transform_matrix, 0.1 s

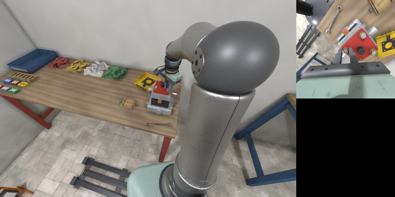R 470 -59 221, 0 0 -100, 90 43 0, 21. Head -10 48. Camera 10 137 680, 65 -11 -75, -17 -99 0
matrix: -0.431 0.902 0.004 0.470 0.902 0.431 -0.003 -0.059 -0.004 0.003 -1.000 0.221; gripper: 0.021
head: -0.171 0.844

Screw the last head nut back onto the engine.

matrix: -0.804 0.595 -0.004 0.470 0.595 0.804 -0.001 -0.059 0.002 -0.003 -1.000 0.221
head: -0.173 0.844
